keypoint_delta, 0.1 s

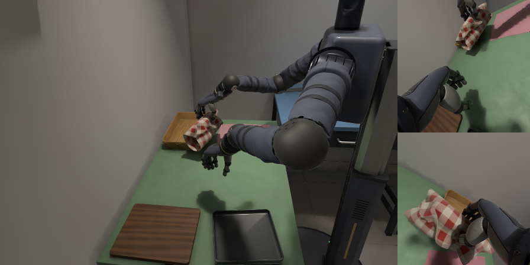R 3 558 1159, -8 100 4, -93 -8 35, 44, tips 17 14 125, 21 73 126, 3 72 126, -13 70 122, -28 68 110. L 46 582 791, -3 100 4, 58 5 -81, 40, tips 15 -19 124, 21 -74 125, 4 -74 125, -12 -75 121, -27 -76 110. Camera 711, -2 48 88, 100 5 0

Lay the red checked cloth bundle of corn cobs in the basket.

R469498544487499506512502490t500525495i500487497m500493498r500496499l500501500 L500500500503500496498500503t500500500i500500500m500500500l500500500
